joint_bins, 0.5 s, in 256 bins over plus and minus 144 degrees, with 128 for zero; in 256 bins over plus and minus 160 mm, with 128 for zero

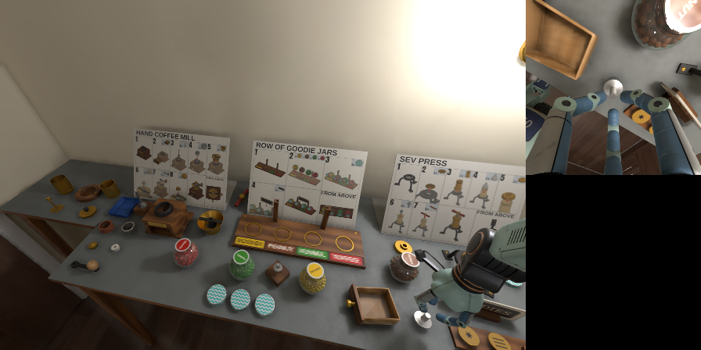R joints 23 19 123 5 32 54, 352 -158 85, -1 0 -100, 14 -99 -1, 24, tips 0 -20 147, 18 10 147, -17 10 147. Torso joints 286. Base. Camera 56 226 707, 76 15 -64, 19 -98 0

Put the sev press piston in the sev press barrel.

128 129 128 128 127 127 45 128 128 128 128 128 128 128 128 128 128 128 128 128
